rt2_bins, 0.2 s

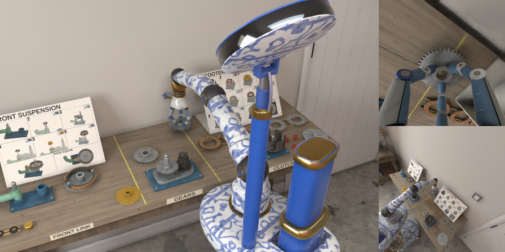R 663 -193 53, 1 0 -100, -33 -94 0, 34, tips 0 -23 146, 22 11 146, -23 14 146. Base. Camera -603 923 1162, 61 -56 -56, -69 -72 -2

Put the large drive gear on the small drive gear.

0 120 138 156 128 128 128 221 128 128 128 128 129 128 128 128 128 128 128 128
